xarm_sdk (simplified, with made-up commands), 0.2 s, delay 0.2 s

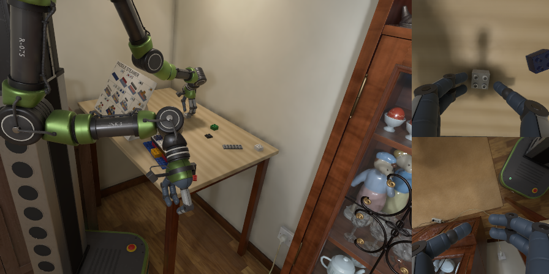R 370 -277 148, -1 -12 -99, -51 86 -10, 25, tips 0 -22 130, 12 20 130, -12 20 130. L 374 630 38, 0 0 -100, -56 83 0, 43, tips 0 31 145, 12 -29 146, -12 -29 146. Base. Camera 384 -860 698, 7 87 -48, 99 -2 11
right.set_servo_cartesian([370.2, -277.3, 147.7, -174.5, -3.8, -149.7])
right.set_gripper_position(169)
right.move_thumb(0.0, -21.8, 129.6)
right.move_index(11.5, 20.5, 130.1)
right.move_middle(-11.5, 20.4, 130.3)
left.set_servo_cartesian([374.4, 630.0, 37.5, -179.7, 0.1, -145.7])
left.set_gripper_position(288)
left.move_thumb(0.0, 30.6, 145.2)
left.move_index(11.5, -29.3, 146.4)
left.move_middle(-11.5, -29.3, 146.4)
base.move(0.0, 0.0, 0.0)

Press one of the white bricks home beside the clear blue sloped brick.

right.set_servo_cartesian([370.3, -277.1, 147.7, -174.6, -3.8, -149.7])
right.move_thumb(0.0, -22.0, 128.7)
right.move_index(11.5, 20.0, 130.3)
right.move_middle(-11.5, 20.0, 130.4)
left.set_servo_cartesian([374.0, 630.1, 21.9, -179.8, -0.1, -145.6])
left.set_gripper_position(221)
left.move_thumb(0.0, 28.4, 145.2)
left.move_index(11.5, -27.2, 146.4)
left.move_middle(-11.5, -27.2, 146.4)
